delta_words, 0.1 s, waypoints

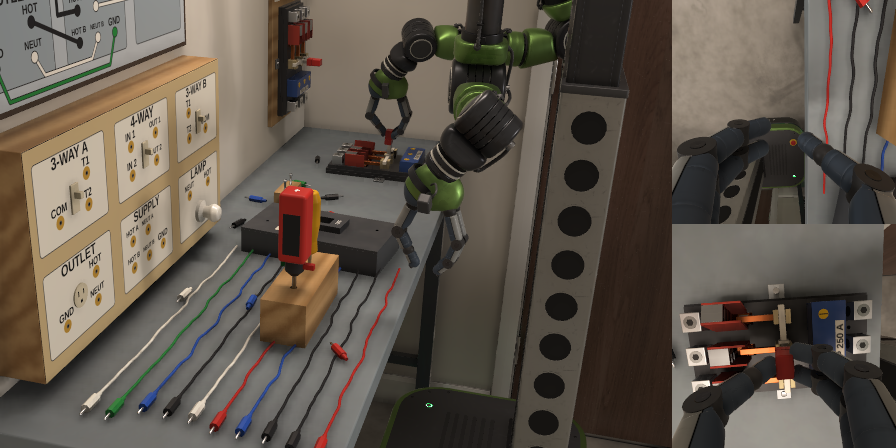R 146 543 1927, 9 98 17, 97 -5 -23, 9, tips 0 -13 144, 12 14 146, -12 13 146. L 161 540 1190, -1 100 -5, -93 1 38, 25, tips 0 21 146, 12 -20 147, -12 -21 147. Base. Camera 1492, 1 38 93, 100 -4 0

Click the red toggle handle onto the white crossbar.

R down 3 tipaway 0 close 9t500529484i500473485m500471484 L right 0 open 1t500501500i500500500m500500500 B499500500
